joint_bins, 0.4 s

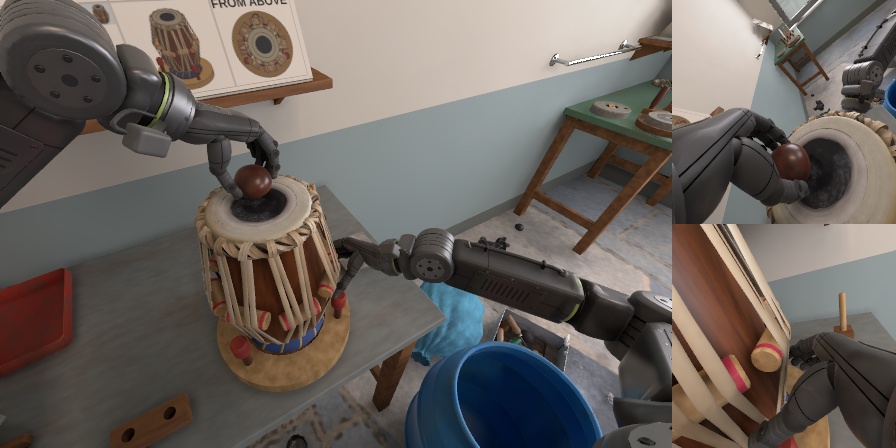R joints 36 59 -53 121 68 -29 61, 466 -85 848, -11 81 -57, 99 14 1, 81, tips 13 -11 103, 18 89 104, 3 90 105, -10 90 102, -24 88 85. L joints 88 33 -56 110 86 -79 17, 469 9 1074, 7 -12 -99, -50 85 -14, 42, tips 13 -13 104, 18 -66 105, 3 -68 105, -11 -62 102, -23 -69 92. Torso joints 614. Base. Head -14 43. Camera 134 -21 1289, 71 -18 -68, -24 -97 0

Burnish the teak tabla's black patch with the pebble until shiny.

128 128 128 128 127 127 129 255 128 128 128 128 128 128 128 128 128 128 128 128 128 128 128 122 149 138 147 138 127 128 85 128 128 128 128 128 128 128 128 128 128 128 128 128 128 128 128 128 128 128 128 128
